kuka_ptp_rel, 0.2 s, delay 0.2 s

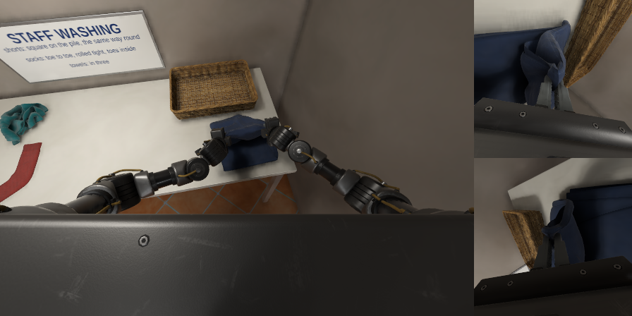R joints 26 21 -54 87 3 -51 134, 623 -135 137, 74 13 -66, -64 -16 -75, 7. L joints 30 17 -75 89 28 -58 -32, 576 58 137, 77 -11 -63, 64 16 75, 7. Torso joints 945. Base. Head 0 63. Camera 114 0 820, 45 0 -89, 0 -100 0

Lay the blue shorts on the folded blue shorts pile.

R: PTP_REL {A1 -1.88, A2 1.02, A3 -1.90, A4 0.68, A5 3.41, A6 1.23, A7 -0.98}
R: GRIP(6.2)
L: PTP_REL {A1 -1.16, A2 -0.72, A3 -2.82, A4 -1.04, A5 4.07, A6 1.05, A7 -1.07}
L: GRIP(5.2)
